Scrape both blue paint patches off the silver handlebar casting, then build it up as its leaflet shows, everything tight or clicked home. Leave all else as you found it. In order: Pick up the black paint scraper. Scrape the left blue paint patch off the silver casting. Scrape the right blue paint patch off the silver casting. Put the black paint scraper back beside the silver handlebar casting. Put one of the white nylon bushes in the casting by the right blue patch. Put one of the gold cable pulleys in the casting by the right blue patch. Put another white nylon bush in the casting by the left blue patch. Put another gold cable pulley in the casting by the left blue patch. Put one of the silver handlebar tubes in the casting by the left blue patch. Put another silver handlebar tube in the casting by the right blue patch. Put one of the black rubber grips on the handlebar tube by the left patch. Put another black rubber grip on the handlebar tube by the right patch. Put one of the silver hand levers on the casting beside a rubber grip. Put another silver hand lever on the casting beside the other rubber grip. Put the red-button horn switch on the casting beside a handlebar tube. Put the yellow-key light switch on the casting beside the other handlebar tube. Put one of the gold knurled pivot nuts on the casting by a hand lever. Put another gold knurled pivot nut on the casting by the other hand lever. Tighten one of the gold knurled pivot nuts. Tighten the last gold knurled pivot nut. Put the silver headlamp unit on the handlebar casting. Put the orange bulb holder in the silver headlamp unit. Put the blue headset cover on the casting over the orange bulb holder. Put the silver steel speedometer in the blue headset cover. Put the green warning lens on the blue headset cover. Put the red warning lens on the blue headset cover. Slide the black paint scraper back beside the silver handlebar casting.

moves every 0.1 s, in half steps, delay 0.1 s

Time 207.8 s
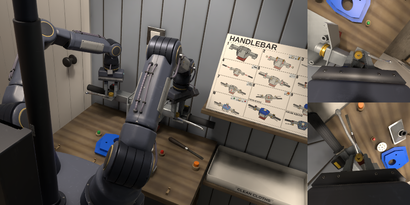C530 R539675520500600500430500429031e514580455 L464675555500600500400500493031e404592509

R498496498500386502500 L498496498500392500500
R500496498502386500500 L500498498502392500500
R500498498502384500500 L500498498502390500500
R500500498500386500500 L498498498500390500500
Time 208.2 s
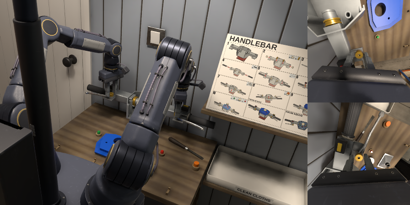C530 R539674520500600500511500401031e521580452 L464674555500600500439500421031e408588506

R498498498500384500500 L498498498500388500500
R498498498500386500500 L500498498500390500500e517494494
R500498498500384500500 L500498498500390500500
R500500498500384500500 L498500498500390500500
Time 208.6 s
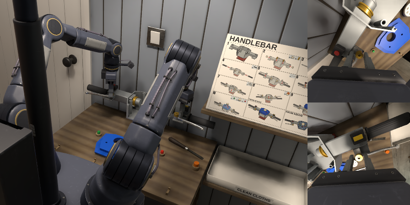C530 R539674520500600500583500444031e527581450 L464674555499600500518500402031e412585503

R498500498500386500500 L500500496500390500500
R498498498500386500500 L498498498500388500500
R498498498500384500500 L498498498500390500500
R500500498500386500500 L498498498500392500500
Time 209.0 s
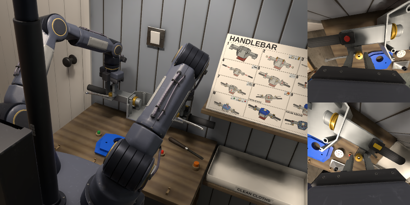C530 R539674520500600500593500538031e534584448 L464674555499600500590500457031e418583500

R500500498500384500500 L500500498500390500500
R498498498502384500500 L500500498500388500500
R498498498502386500500 L498498498500390500500
R498500498500384500500 L498498498502390500500
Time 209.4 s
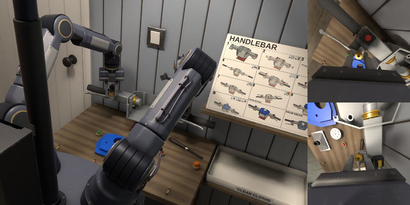C530 R539674520500600500530500595031e539587447 L464674555500600499592501538031e424581497

R498500498500384500500 L498498498502390500500
R500498498500386500500 L500498498500390498500
R500498498500384500500e525524497 L498498498500390498500
R498498500500412500500 L498500498500392500500
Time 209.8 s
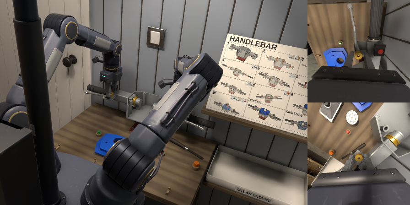C530 R539674520500600500445500584031e544591446 L464674555501600500533500595031e429580493

R498500498500460500500 L500500498500390500500
R498500498502490500469 L500498500500414500469
L498498500500458500500
hold
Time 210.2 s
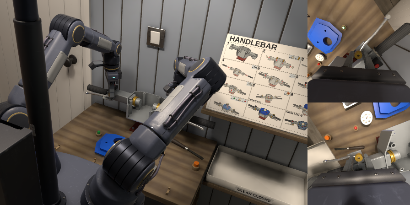C530 R539674520500600500423500564031e545592445 L464674555501600500465500594031e434580491

hold
hold
hold
R498498498500524500500 L496498500502526500500
